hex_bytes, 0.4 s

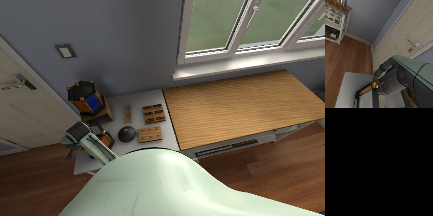R -471 737 249, 0 100 0, -95 0 30, 0, tips 5 42 149, 35 68 150, 8 53 84, -13 50 75. Base. Camera 1667, 0 82 57, 100 0 0

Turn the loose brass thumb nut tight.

800800800800800800FFF8577E17F37AD8257F7800800800800800800800800800
